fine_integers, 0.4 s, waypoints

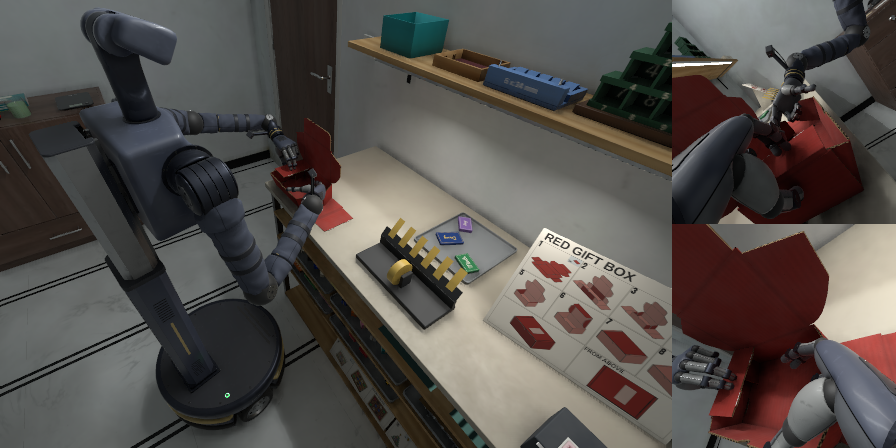R 501 -22 78, 6 96 -29, 96 -14 -25, 96, tips 12 -28 116, 24 98 125, 6 99 125, -9 31 74, -19 32 72. L 545 130 74, -7 -49 -87, 15 86 -49, 47, tips 15 -16 124, 23 -78 126, 6 -78 125, -10 -40 66, -21 -39 59. Base. Camera -147 -823 807, 53 52 -67, 71 -70 2
50055,-2189,7821,-16059,-11440,-9279,9600,1175,-2778,11575,2399,9839,12544,593,9877,12502,-913,3141,7427,-1940,3247,7246,54462,13009,7438,-2545,-30007,7944,4718,1505,-1582,12381,2302,-7759,12615,614,-7842,12515,-991,-4001,6623,-2140,-3865,5936,0,0,0

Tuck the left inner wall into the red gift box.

49984,-8398,9821,-16057,-13104,-10591,9600,1121,-3070,11399,2395,9847,12543,596,9860,12502,-943,3134,7309,-1745,3244,7600,54572,13113,6138,-2415,-30055,7465,3209,1504,-1788,12448,2401,-7658,12516,515,-6753,12512,-998,-3998,6563,-2116,-3858,5930,5,0,4
